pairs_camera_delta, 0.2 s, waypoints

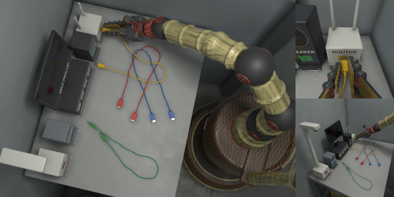R -156 -284 1511, -77 -10 64, 23 -96 12, 14. Camera 1491, 0 -20 -98

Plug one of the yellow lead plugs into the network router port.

position x=-5 y=-1 z=+0 rotation rx=+0.0 ry=-0.1 rz=-0.1 grip=-14
